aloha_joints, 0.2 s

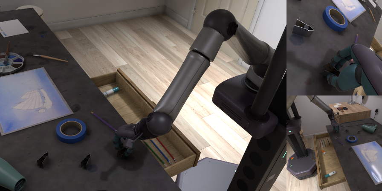R joints -83 57 17 80 114 -56 -59, 126 581 791, 0 0 -100, 96 29 0, 12, tips 15 33 124, 23 61 125, 6 59 125, -10 40 61, -21 40 55. Torso joints 637. Camera -483 997 1628, 62 -48 -62, -54 -84 11
[-1.453, 0.994, 0.297, 1.401, 1.983, -0.981, -1.034, 0.13, 0.015, 0.033, 0.124, 0.023, 0.061, 0.125, 0.006, 0.059, 0.125, -0.010, 0.040, 0.061, -0.021, 0.040, 0.055, 0.637]

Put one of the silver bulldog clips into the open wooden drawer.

[-1.434, 0.923, 0.312, 1.428, 2.015, -1.003, -1.081, 0.00, 0.016, 0.043, 0.121, 0.023, 0.056, 0.124, 0.006, 0.056, 0.124, -0.010, 0.040, 0.059, -0.021, 0.040, 0.053, 0.637]
